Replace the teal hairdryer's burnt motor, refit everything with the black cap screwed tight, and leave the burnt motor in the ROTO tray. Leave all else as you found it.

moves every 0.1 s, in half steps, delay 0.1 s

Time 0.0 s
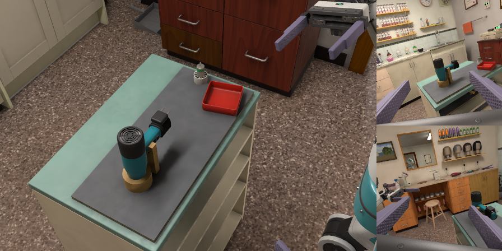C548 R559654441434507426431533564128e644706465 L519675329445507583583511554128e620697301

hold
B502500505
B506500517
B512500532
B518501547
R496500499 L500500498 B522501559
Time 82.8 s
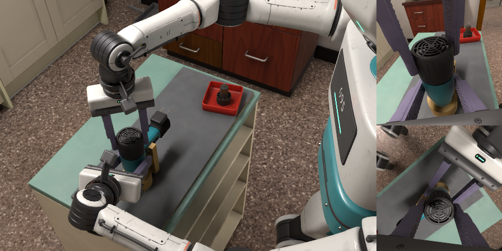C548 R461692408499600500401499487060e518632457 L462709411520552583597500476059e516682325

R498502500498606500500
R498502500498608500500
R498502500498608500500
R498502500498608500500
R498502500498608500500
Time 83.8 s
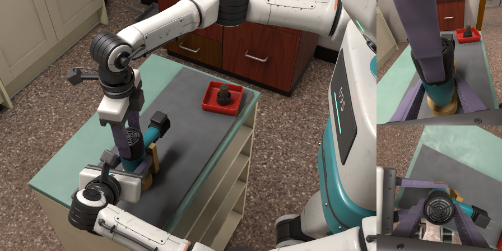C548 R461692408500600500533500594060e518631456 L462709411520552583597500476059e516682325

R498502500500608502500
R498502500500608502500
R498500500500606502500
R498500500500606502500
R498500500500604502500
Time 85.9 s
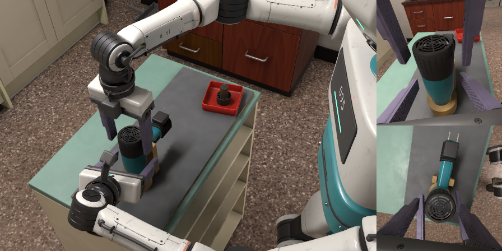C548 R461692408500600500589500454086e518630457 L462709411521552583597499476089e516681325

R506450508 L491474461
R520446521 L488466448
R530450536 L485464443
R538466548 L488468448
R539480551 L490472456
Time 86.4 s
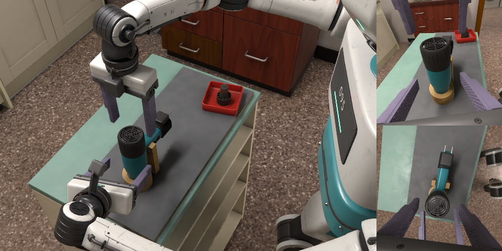C548 R465679413499600500589501454086e520624463 L459702399520552583597499476089e515679318

R531490541 L491480469
R521494526 L495488480
R509498513
hold
L500500500
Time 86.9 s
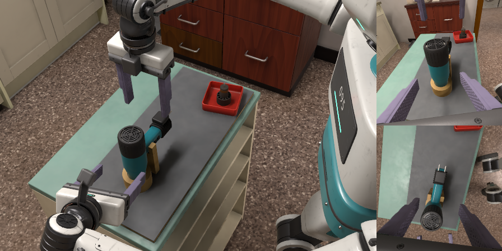C548 R472676422499600499589501454086e525623474 L457697392521552583597499476089e514677315

hold
hold
hold
hold
hold
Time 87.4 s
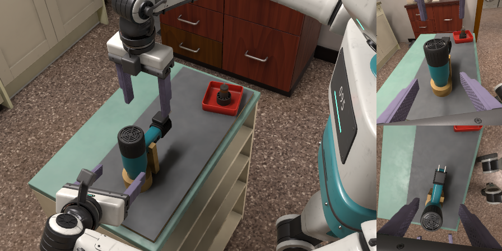C548 R472676422499600500589500454086e525623474 L457697391521552583597499476089e514677315

hold
hold
hold
hold
hold
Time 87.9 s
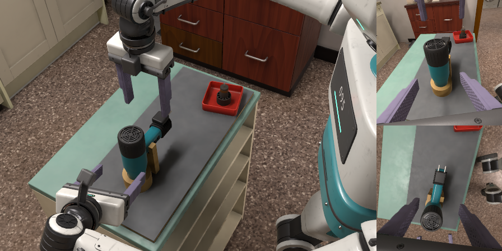C548 R472676422499600500589500454086e525623474 L457697391521552583597499476089e514677315

done
